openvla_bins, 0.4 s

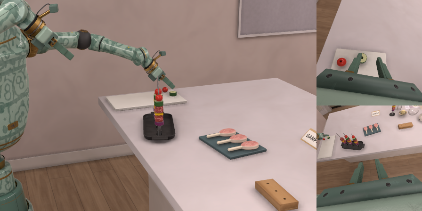R -290 -164 1589, 66 58 48, 38 28 -88, 34. L 61 -100 2387, 70 62 35, 20 30 -93, 43. Base. Camera 734, -1 -95 -32

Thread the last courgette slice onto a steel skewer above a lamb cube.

128 128 128 128 128 128 79 135 130 144 128 128 128 100 128 128 128
